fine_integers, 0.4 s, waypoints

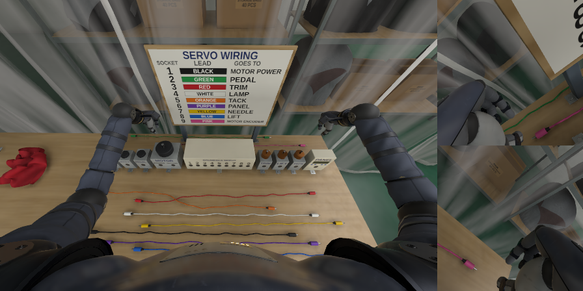R 584 -490 177, 0 -18 -98, 100 -1 0, 11, tips 15 28 125, 15 65 126, 6 43 74, -10 40 66, -21 39 59. L 626 322 143, -2 0 -100, -100 3 2, 11, tips 15 -28 125, 15 -65 125, 6 -44 74, -10 -40 66, -21 -39 60. Base. Head 0 54. Camera 124 0 698, 58 0 -81, 0 -100 0
58419,-48988,17668,21417,21175,-1886,1091,1494,2817,12474,1493,6488,12569,630,4328,7431,-957,4018,6585,-2089,3882,5943,62583,32163,14267,21782,-22504,-197,1113,1493,-2834,12450,1543,-6538,12527,622,-4356,7429,-972,-3995,6619,-2123,-3934,5961,0,0,0,-2,9498

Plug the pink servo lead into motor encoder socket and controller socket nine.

61748,-48857,10027,21224,21298,-1807,1100,1483,2813,12495,1465,6532,12573,605,4328,7340,-979,3986,6592,-2148,3931,5965,62991,32135,8351,22132,-22109,-130,1121,1484,-2844,12449,1459,-6586,12568,607,-4322,7338,-979,-4008,6628,-2147,-3933,5963,5,0,-11,4,9498
